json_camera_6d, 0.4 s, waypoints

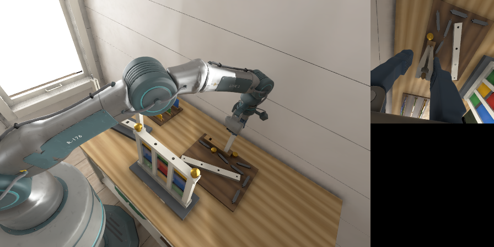R 219 35 778, -10 67 73, -64 52 -57, 43. Base. Camera 1500, 11 -67 -73
{"arm": {"position": [0.219, 0.035, 0.778], "rotation": [0.762, 0.526, -0.378, -0.639, 0.521, -0.566], "gripper": 0.043}, "base": [0.000, 0.000, 0.000]}

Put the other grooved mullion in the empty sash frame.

{"arm": {"position": [0.218, 0.036, 0.778], "rotation": [0.762, 0.526, -0.377, -0.639, 0.520, -0.566], "gripper": 0.003}, "base": [0.000, 0.000, 0.000]}
